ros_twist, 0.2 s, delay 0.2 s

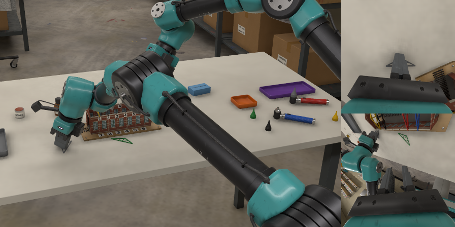R 760 -71 188, 3 61 -79, -33 -74 -59, 22. L 873 183 19, 31 17 -94, 49 -87 1, 0. Camera -307 872 784, 64 -62 -45, -69 -72 1

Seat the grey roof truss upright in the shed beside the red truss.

right_twist: {linear: {x: 0.002, y: 0.032, z: 0.000}, angular: {x: -0.01, y: -0.02, z: 0.00}}
right_gripper: {position: 0.022}
left_twist: {linear: {x: 0.000, y: -0.001, z: 0.028}, angular: {x: 0.00, y: 0.00, z: 0.00}}
left_gripper: {position: 0.002}
